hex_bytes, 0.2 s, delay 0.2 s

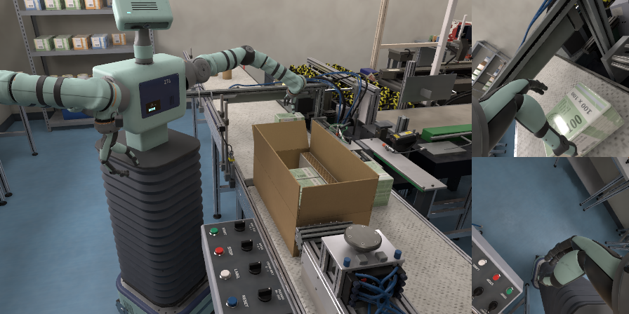R -280 445 806, 61 76 20, -73 65 -23, 24, tips 12 21 104, 18 58 105, 3 58 105. L 291 624 1785, -1 100 5, 20 5 -98, 81, tips 13 19 98, 18 -98 99, 3 -99 100. Base. Camera 780, 0 46 89, 100 0 0

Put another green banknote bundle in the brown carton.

800800800800800800B2F8008008008008008008008008007FD8038C18047FB81D000800800800800800800800800800800800800
